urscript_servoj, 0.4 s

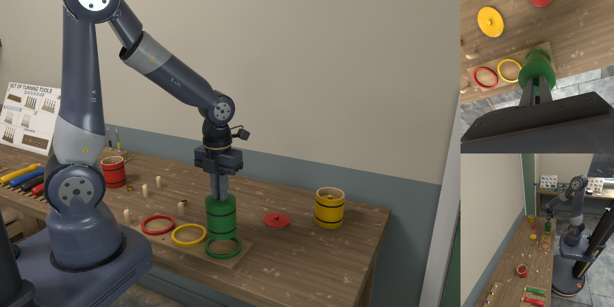R joints 35 19 112 0 49 -35, 321 -185 969, 0 1 -100, -1 -100 -1, 12. Torso joints 530. Base. Camera -388 -658 1432, 79 49 -38, 51 -86 -4
servoj([0.6194, 0.3361, 1.9635, 0.0069, 0.8515, -0.6176])
rq_move(228)
set_torso([0.530])
set_base([0.000, 0.000, 0.0000])

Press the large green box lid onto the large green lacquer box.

servoj([0.6274, 0.3715, 1.9862, 0.0047, 0.7849, -0.6246])
rq_move(255)
set_base([0.000, 0.000, -0.0001])
